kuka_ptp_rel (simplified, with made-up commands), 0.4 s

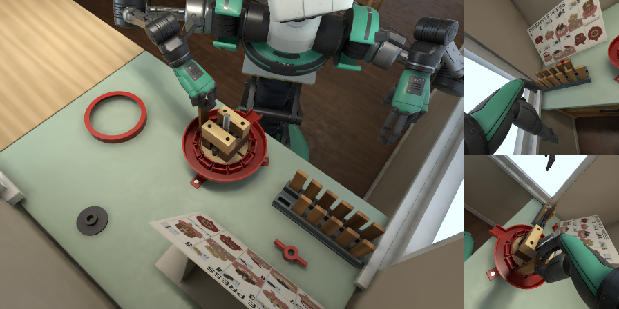R joints 119 82 -71 122 119 -77 -14, 427 -217 194, 2 3 -100, 50 87 4, 7, tips 15 35 124, 24 56 126, 7 57 125, -10 42 56, -22 42 51. L joints 109 68 -43 122 88 -106 44, 445 248 265, 0 1 -100, -100 10 0, 96, tips 15 12 123, 23 -106 124, 6 -106 125, -10 -40 67, -22 -38 62. Torso joints 131. Base. Camera 975 -90 895, -50 -3 -87, -16 99 6

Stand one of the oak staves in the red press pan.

R: PTP_REL {A1 -1.67, A2 1.19, A3 -0.69, A4 1.43, A5 -0.94, A6 1.90, A7 -0.79}
R: GRIP(0.0)
R: SET_thumb({thumb_x -1.4, thumb_y -11.1, thumb_z 4.1})
R: SET_index({index_x 1.0, index_y 5.6, index_z 2.5})
R: SET_middle({middle_x 0.6, middle_y 5.2, middle_z 2.3})
